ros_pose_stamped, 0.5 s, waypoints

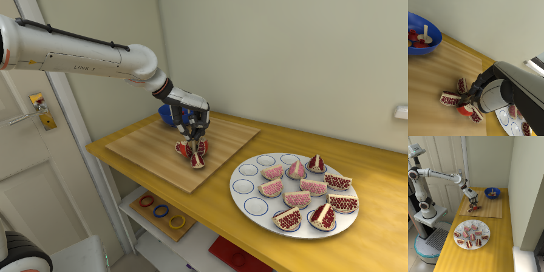R 550 228 103, 0 0 -100, 100 2 0, 2, tips 21 55 176, 34 79 178, 9 79 177, -14 58 88, -31 56 80. Base. Camera 282 -365 452, 41 77 -48, 86 -51 -9
pose: {position: {x: 0.5500, y: 0.2284, z: 0.1027}, orientation: {x: -0.701, y: -0.714, z: 0.001, w: 0.000}}
gripper: {position: 0.0021}
thumb: {thumb_x: 0.0213, thumb_y: 0.0555, thumb_z: 0.1761}
index: {index_x: 0.0340, index_y: 0.0788, index_z: 0.1777}
middle: {middle_x: 0.0091, middle_y: 0.0790, middle_z: 0.1771}
ring: {ring_x: -0.0136, ring_y: 0.0575, ring_z: 0.0882}
little: {little_x: -0.0307, little_y: 0.0565, little_z: 0.0801}
base: {forward: 0.0000, left: 0.0000, turn_left: 0.000}

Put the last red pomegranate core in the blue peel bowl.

pose: {position: {x: 0.5497, y: 0.2280, z: 0.0894}, orientation: {x: -0.701, y: -0.714, z: 0.002, w: 0.000}}
gripper: {position: 0.0173}
thumb: {thumb_x: 0.0213, thumb_y: 0.0474, thumb_z: 0.1769}
index: {index_x: 0.0337, index_y: 0.0852, index_z: 0.1785}
middle: {middle_x: 0.0091, middle_y: 0.0856, middle_z: 0.1781}
ring: {ring_x: -0.0143, ring_y: 0.0574, ring_z: 0.0936}
little: {little_x: -0.0303, little_y: 0.0555, little_z: 0.0849}
base: {forward: 0.0002, left: 0.0002, turn_left: 0.000}
